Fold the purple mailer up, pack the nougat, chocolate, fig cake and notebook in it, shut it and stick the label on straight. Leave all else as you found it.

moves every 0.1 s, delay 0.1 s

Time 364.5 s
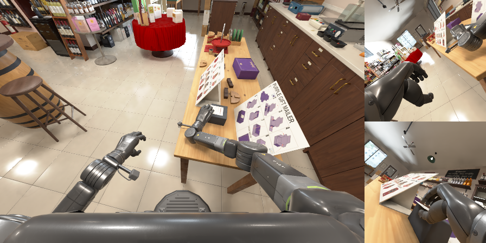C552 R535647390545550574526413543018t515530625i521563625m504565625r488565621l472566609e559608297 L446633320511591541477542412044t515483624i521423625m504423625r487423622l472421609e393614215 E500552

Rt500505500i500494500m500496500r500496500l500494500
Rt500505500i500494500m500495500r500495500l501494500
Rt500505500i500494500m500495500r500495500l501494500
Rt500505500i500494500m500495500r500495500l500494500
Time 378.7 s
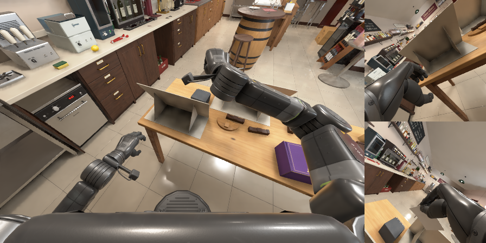C552 R521563370500574567500433574000t516542624i521553627m504553624r488551621l472549609e594572305 L446633320511591541477542412044t515483624i521423625m504423625r487423622l472421609e393614215 E500552

B474427520
B475427520
B476428519
Rt500512496m500499499r500499500 B475428519
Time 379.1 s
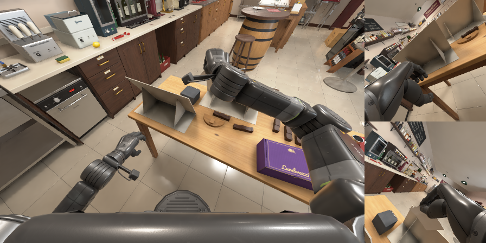C552 R521563370500574567500433574000t516542624i522553627m504553625r488552621l472549609e594572305 L446633320511591541477542412044t515483624i521423625m504423625r487423622l472421609e393614215 E500552

B475429519
B476430519
B476431518
B477433518
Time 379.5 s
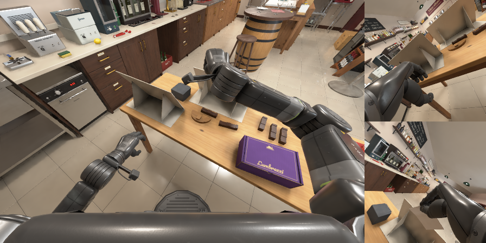C552 R521563370500574567500433574000t516542625i522553627m504553625r488552621l472549609e598572304 L446633320511591541477542412044t515483624i521423625m504423625r487423622l472421609e397614213 E500552

B478435517
B478436517
Rm500498499 B478438517
B479441516
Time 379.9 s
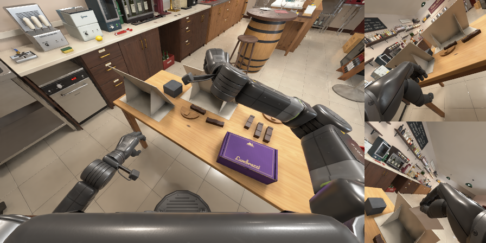C552 R521564370500574567500433574000t516542625i522553627m504553625r488552621l472549609e597572304 L446633320511591541477542412044t515483624i521423625m504423625r487423622l472421609e396614213 E500552

B480443515
B481446515
B482448515
B483451513
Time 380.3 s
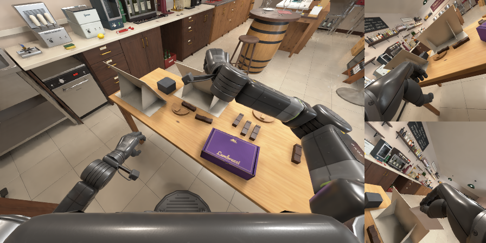C552 R521563370500574567500433574000t516542625i522553627m504553624r488552621l472549609e594572305 L446633320511591541477542412044t515483624i521423625m504423625r487423622l472421609e393614215 E500552

B484453512
B485457511
B486460511
B487463510
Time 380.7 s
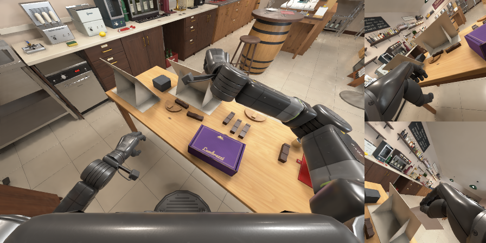C552 R521564370500574567500433574000t516542625i522553627m504553624r488552621l472549609e595572305 L446633320511591541477542412044t515483624i521423625m504423625r487423622l472421609e394614214 E500552

Rt500511496m501497498 B488466509
B489470508
B490473508
B491476507
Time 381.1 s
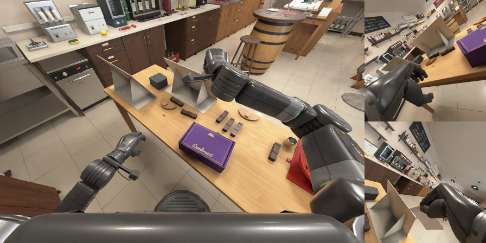C552 R521564370500574567500433574000t516542625i522553627m505553624r488552621l472549609e595572305 L446633320511591541477542412044t515483624i521423625m504423625r487423622l472421609e394614214 E500552

B493480505
B494484504
B496487503
B497491503
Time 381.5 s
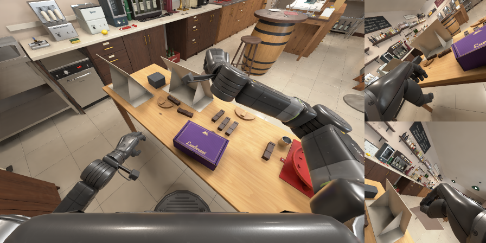C552 R521563370500574567500433574000t516542625i522553627m505553624r488552621l472549609e594572305 L446633320511591541477542412044t515483624i521423625m504423625r487423622l472421609e392614215 E500552

B498495502
hold
hold
hold
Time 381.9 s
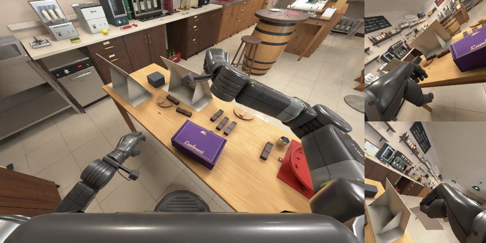C552 R521564370500574567500433574000t516542625i522553627m505553624r488552621l472549609e594572305 L446633320511591541477542412044t515483624i521423625m504423625r487423622l472421609e393614215 E500552

hold
hold
R501507494501497501500 L501493505500501501500i500501500m500501500r500501500l500501500
R499517487503494501500 L503487510499503501500t500494500i500507500m500507500r500507500l500507500
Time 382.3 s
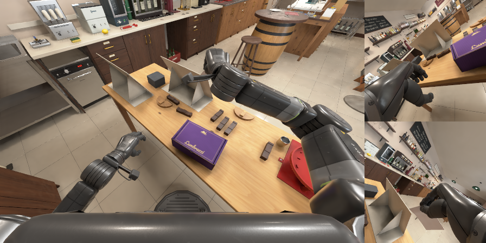C552 R521564370500574567500433574000t516542625i522553627m505553624r488552621l472549609e595572304 L446633320511591541477542412044t515483624i521423625m504423625r487423622l472421609e392614216 E500552

R499531478505489502500 L510485512498508502500t500489500i500512500m500512500r500512500l500512500
R498540471506486502500 L516488512497513504500t500489500i500513500m500512500r500512500l500512500
R498546466507484503500e533524458 L520492516496517506500t500490500i500513500m500512500r500513500l500512500
R497548464507483503500 L521495521495518506500t500491500i500506500m500505500r500506500l500505500
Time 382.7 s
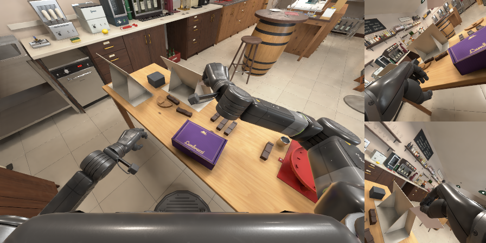C552 R519576360487569571490428568000t516542625i522553627m505553624r488552621l472549609e605582292 L450628325512592536464538415021t515472624i521436626m504436626r487436622l472434609e386612232 E500552

R497548464507482503500 L522497523495519506500t500492501i500505500m500506500r500505500l500505500
R496548465507482503500 L522497524495519506500t501492498i500507498m500504499l500503500
R496548465507482503500 L522497524495520506500t500499500i500502500m500502500
R496548465507482503500e515512457 L522497524495519506500t500499500m500501500
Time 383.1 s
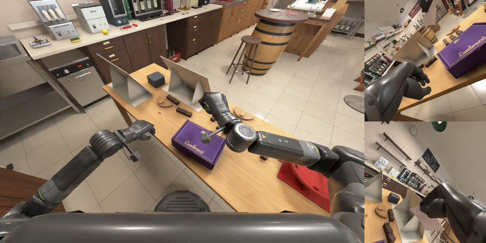C552 R517593348470562573480421558000t516542625i522553627m505553624r488552621l472549609e613588277 L458628333512595528442529424005t515463624i521443625m504443625r487442622l472440609e383609249 E500552

R497546467507483503500e511510462 L521497523495519505500t499501501
R496544468507483502500e506511468 L521497522496518505500
R497540473506486502500e503510477 L521497523496518505500
R498535479504489502500 L522498523495519506500
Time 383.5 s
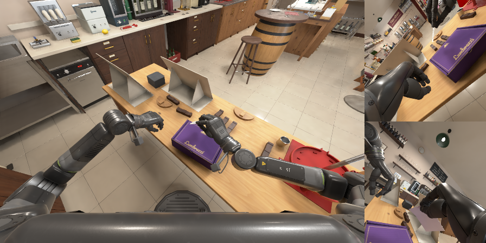C552 R515612334451554569470416545000t516542625i522553627m505553624r488552621l472549609e618593261 L466627342510598518422519440005t515463624i521443626m504443625r487442622l472441609e387606269 E500552

R500527486503492501500 L522497524495519506500
R501520493501495500500 L522497524495519506500
R502516497 L522497524495519506500
R502515497500498500500 L523497524496519506500
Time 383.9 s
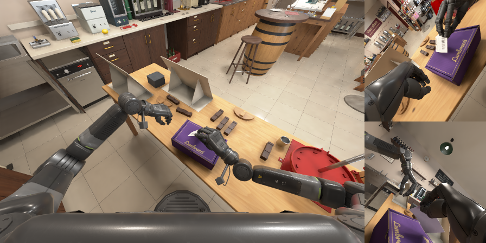C552 R515624327442550565467413537000t516542625i522553627m505553624r488552621l472549609e618595257 L475626351505599509408508462005t515463625i521443626m504444625r487442622l472441609e398602287 E500552

R503515496 L522498523496519506500
R504514496 L522497522496519506500
R504514494 L518498518496516505500
R505514493 L513498513497511504500
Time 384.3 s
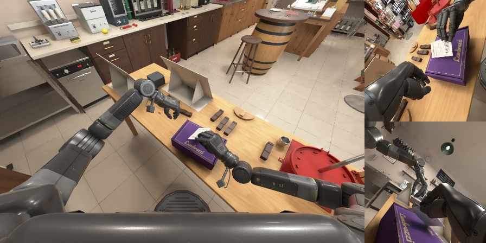C552 R516631326441550564466413537000t516542625i522553627m505553624r488552621l472549609e617596257 L485626361497600501400497491005t515463625i521443626m504444625r487442622l472441609e416593304 E500552

R505514493 L506499507499506502500
R505515493
R503513494
R502511495
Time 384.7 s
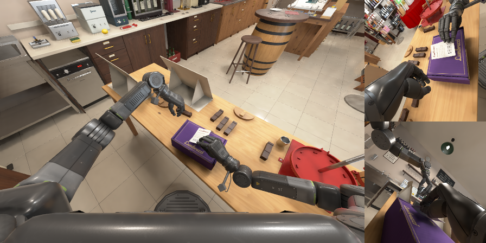C552 R518637323441550564466413537000t516542625i522553627m505553624r488552621l472549609e617597256 L487625364495600500400495499005t515463625i521443626m504444625r487442622l472441609e420591307 E500552

R501507497 L499499499
hold
R499500499t499511496i498490497
hold
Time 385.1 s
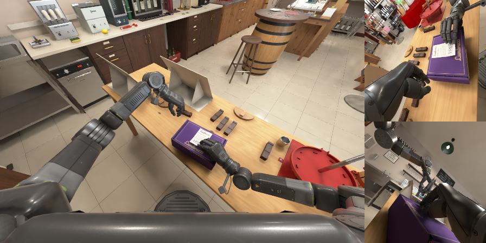C552 R519640323441550564466413537000t516542625i522553627m505553624r488552621l472549609e617597256 L487625364495600500400495498005t515463625i521443626m504444625r487442622l472441609e420591307 E500552

hold
hold
hold
Ri500493497m500498499
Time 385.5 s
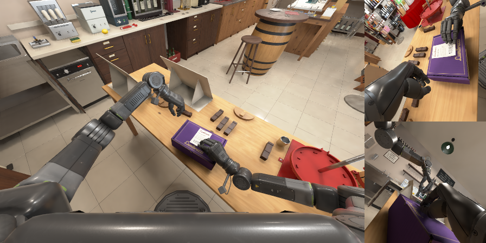C552 R519640322441550564466413537000t515541625i521552626m505553624r488552621l472549609e616597256 L487625364495600500400495498005t515463625i521443626m504444625r487442622l472441609e420591307 E500552

R498498499 L498499498
hold
R498498498
hold
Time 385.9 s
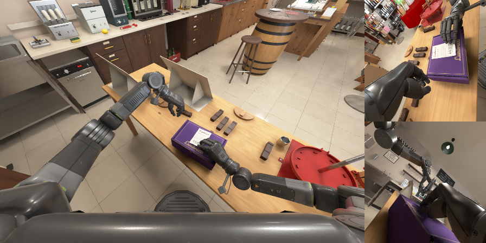C552 R519640322441550564466413537000t515541625i521551626m505553624r487552621l472549609e616598256 L487625363495600500400495498005t515463625i521443626m504444625r487442622l472441609e420591307 E500552

hold
L500499498
L507501494
L516503488
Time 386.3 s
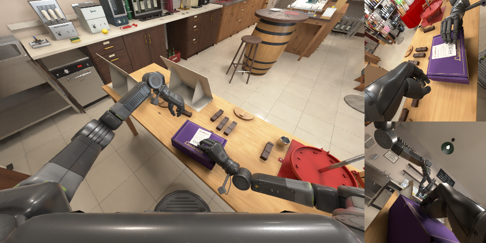C552 R519640322441550564466413537000t515541625i521551626m505553624r487552621l472549609e616598256 L487625363495600500400495498005t515463625i521443626m504444625r487442622l472441609e420591307 E500552

L530506480
Rt501513495i499494498m500499499 L540508473
L547510468
L547511468
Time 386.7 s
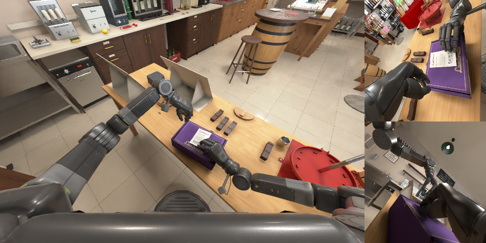C552 R519640322441550564466413537000t515541625i521551626m505553623r487552621l472549609e616598256 L503629353494600500400494498005t515463625i521443626m504444625r487442622l472441609e426596305 E500552

L543512470
L535514475
L522517484
L511520492
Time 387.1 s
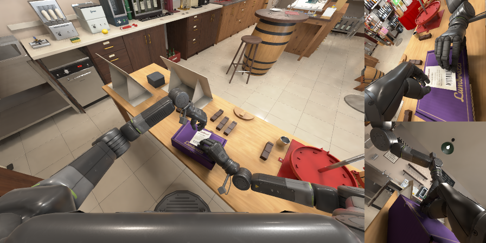C552 R518640322441550564466413537000t515541625i521551626m505553623r487552621l472549609e616598256 L517635344494600500400494498005t515463625i521443626m504444625r487442622l472441609e433600303 E500552

L502519497
R499499500 L499516499
L499511500
L499507500
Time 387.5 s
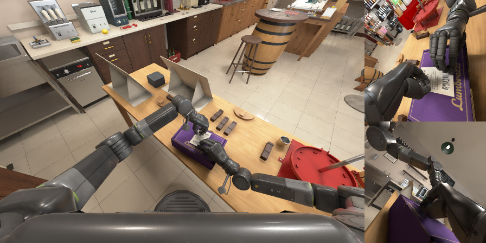C552 R518640322441550564466413537000t515541625i521551626m505553623r487552621l472549609e616598256 L518641343495600500400495498004t515463625i521444625m504444625r487442622l472441609e434602302 E500552

hold
hold
L504506500
L510505501i500497501m500499500
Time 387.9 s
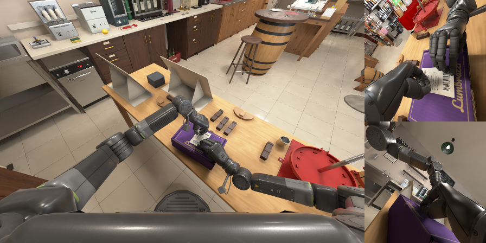C552 R519640323441550564466413537000t515541625i521551626m505553623r488552621l472549609e616598256 L519641343495600500400495498002t515464625i521447624m504445625r487442622l472441609e435603302 E500552

L506504505i500494502
L498504508t500497499i501492502m500497501
L488504506i501491502
L484505500i501492502
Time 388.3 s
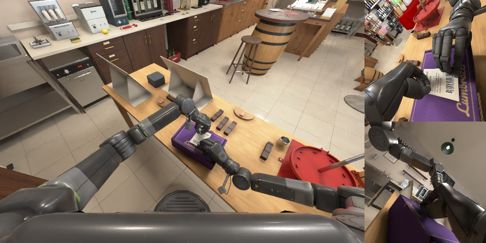C552 R518640323441550564466413537000t515541624i521551626m505553623r488552621l472549609e616598256 L520641345495600500400495499004t515463624i521444625m504443625r487442622l472441609e437602303 E500552

L490505493
Rt502513495i500494498m500499500r500498499 L501506486t500501500i500499501
L512506483m500501500
L518505483i500498501
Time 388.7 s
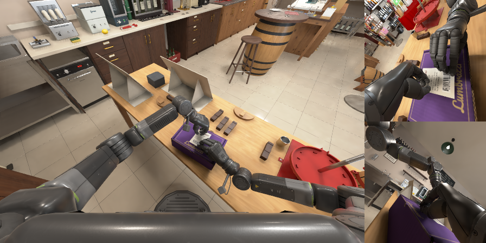C552 R518640322441550563466413537000t516541624i521552626m505553624r487552621l472549609e616598256 L520641342496600501400496498005t515463624i521442625m504443625r487442622l472441609e435603301 E500552

L519505490i501497501
L516504499
L503504507i501493502
L490504508t500499500m500497501
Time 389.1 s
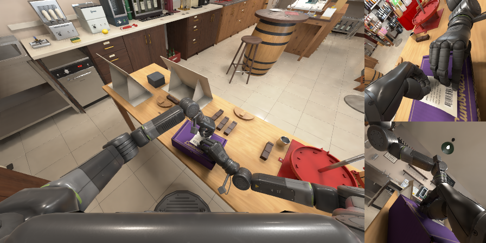C552 R519640323441550564466413537000t516541624i522552626m505552624r487551621l472549609e616598256 L527641341495600500400495499003t515464624i521446624m504445624r487442622l472441609e441603302 E500552

L480504504i500492503m500497502
L478505498
L483507497m499500500
Rr500501500 Li499504499m500501499
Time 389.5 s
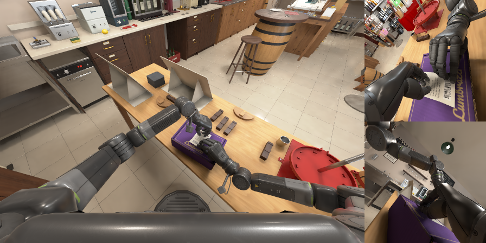C552 R518640323441550564466413537000t516541624i522552626m505552624r487551621l472549609e616598256 L522641341497600501400497498009t515463624i521435628m504442626r487442622l472441609e436603301 E500552

L494508499i500507498
Li500510497
Li500511497
Rt500506498i499496499 Li500509498
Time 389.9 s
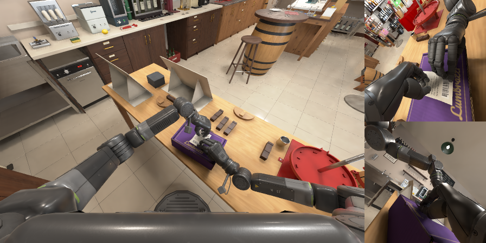C552 R518640323441550564466413537000t516541624i522552626m505552624r487551621l472549609e616598256 L521641341497600500400497498007t515463624i521439626m504443625r487442622l472441609e435604301 E500552

R499498500t501500500i500501500m500499500 Li500509498
Rt500499500m500501500r500501500l500501500 Li499509497
Rt500498500i500502500m500502500r500502500l500502500 Li499506498
Rt500499500i500504501m500504500r500503500l500503500
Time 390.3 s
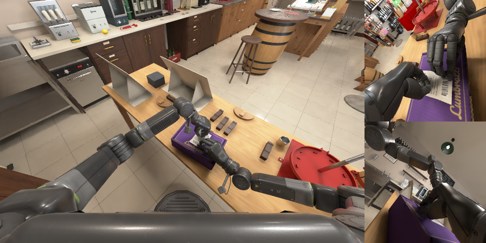C552 R518639323441550564466413537000t516538625i521552626m505553624r487552621l472550609e616598256 L521642341496600500400496498001t515462624i520448624m504444624r487442622l472441609e435604301 E500552

Rt500498499i500506501m500504500r500503500l500504500 Li500498501m500499501
Rt500492499i500515500m500509501r500509501l500510500 Li501496501
Rt499485499i500517500m500514501r500510500l500517500 Li501496502m500499502
Rt499483499m500512501r500510500l500513500 Li501495502
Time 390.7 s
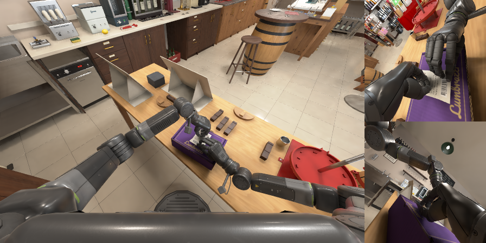C552 R518639323441550564466413537016t517532624i521563627m505563624r487561621l472561610e616598256 L521642341495600500400495499001t515462624i521447624m504444624r487442622l472441609e435604301 E500552

Rt498485500i500506499m499506501r500508501l500508500
Rt497486500r500506501l500505500 Li500494501m499498501
Rt497487501 Lm499498501
R502502498t497487501 Li500494501m499498502
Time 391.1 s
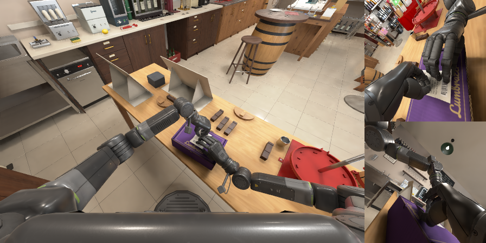C552 R518638323441549564467413536028t516526623i521569626m504569625r487569622l472571610e616598256 L521642341496600501400496499003t515463624i521446624m504444625r487442622l472441609e435604301 E500552

R502502498t497487501 Li500494502
R502501498t496487501 Li500494502m500497502
R502500498 Lm500497502
R501500499t497489502
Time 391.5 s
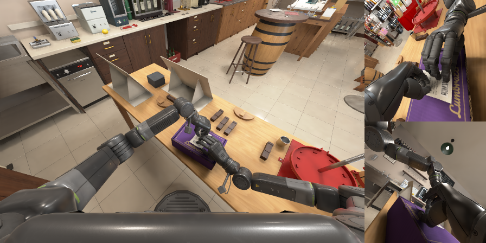C552 R518638323441550564466413536031t515524623i521569626m504569625r487570622l472571610e617597256 L521641341495600501400496499003t515463624i521444625m504445625r487442622l472441609e435604301 E500552

R500500500 Lm500496502
R500500500 Li501494502
R500500500t498492501
R500500500t498493501
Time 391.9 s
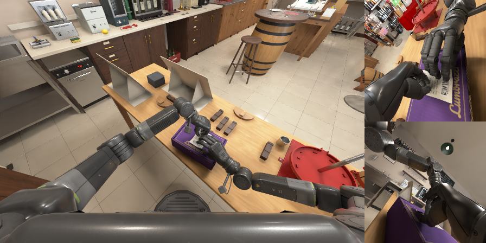C552 R518637323441550564466413537034t514520624i521569626m504569625r487570622l472571610e617597256 L521641341495600501400495498003t515463624i521444625m504444625r487442622l472441609e435604301 E500552

R500499500t499495501 Lm500496502
Rt499496501 Li500494502
Rt499498501
Rt500499500 Li500493502m500495502
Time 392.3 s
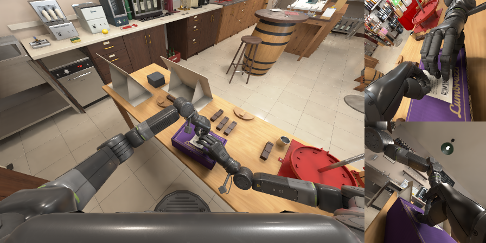C552 R519636322441550564466413537035t514519625i521569626m504569625r487570622l472571610e617596256 L521641341495600500400495498003t515463624i521444625m504444625r487442622l472441609e435604301 E500552

Rt500500499
Rt500500499
Rt500501500
Rt500502500
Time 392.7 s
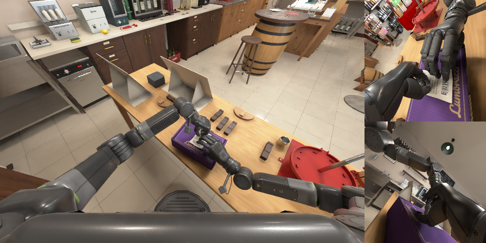C552 R519637322441550564466413537034t514520625i521569626m504569625r487570622l472571610e617596256 L520641341495600500400495498004t515463624i521444625m504444625r487442622l472441609e435604301 E500552

R499500501t501503500
R499500502t501503500
Rt501503500 Li501492502
hold
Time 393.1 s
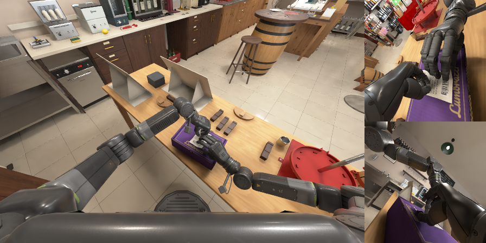C552 R519637323441550564466413537031t515523625i521569626m504569625r487570622l472571610e617597256 L520641341495600500400495498004t515463624i521444625m504444625r487442622l472441609e435604301 E500552

hold
R500499500
R500499499
R501500498500501500500 Lm499495502
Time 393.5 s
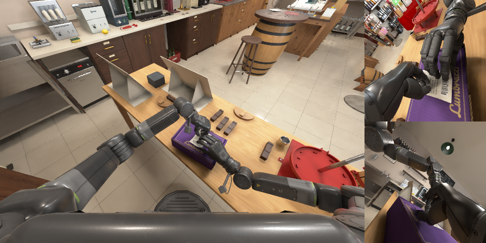C552 R519637323441550564466413537030t515524625i521569626m504569625r487570622l472571610e617596256 L520641341495600500400495498004t515463624i521444625m504443625r487442622l472441609e435604301 E500552

R501500497500502500500
R501500497500502500500 Lm499496503
R500499497500502500500 Li500492503
hold
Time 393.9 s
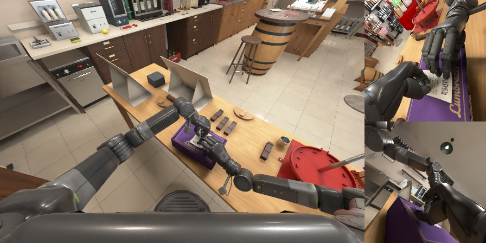C552 R519637322443550565467413537030t515524625i521569626m504569625r487570622l472571610e617597255 L520641341495600500400495498004t515463624i521443625m504443625r487442622l472441609e435604301 E500552

hold
hold
R501500499 Lm500495502
R504500496 Li500492501
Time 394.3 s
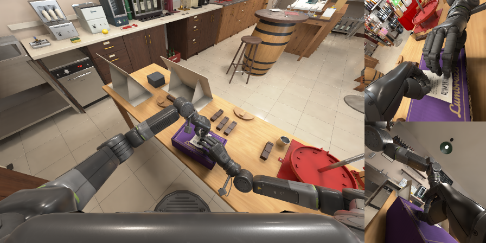C552 R520637321443550565467413538030t515524625i521569626m504569625r487570622l472571610e618597254 L521641341496600500400496498004t515463624i521444626m504443626r487442622l472441609e435604301 E500552

R507499492
R511498489 Lm500496501
R515494484500501500500
R519490481500503500500
